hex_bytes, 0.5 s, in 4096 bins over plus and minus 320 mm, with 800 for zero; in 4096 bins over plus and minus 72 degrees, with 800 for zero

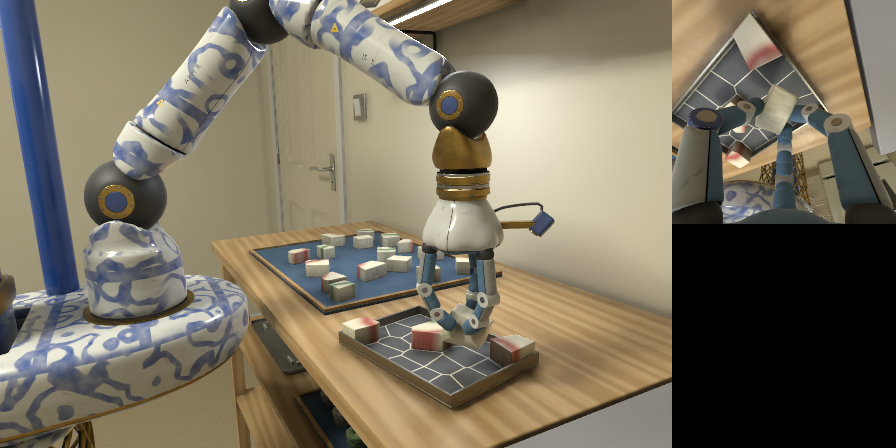R 143 231 539, 0 100 0, -58 0 -81, 25, tips 0 -32 147, 12 8 147, -12 8 147. Base. Camera 310, -1 19 98, 100 4 0

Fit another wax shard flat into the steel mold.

7BB5B0810A077BB7ABEEC800800800800800800800800800800800800
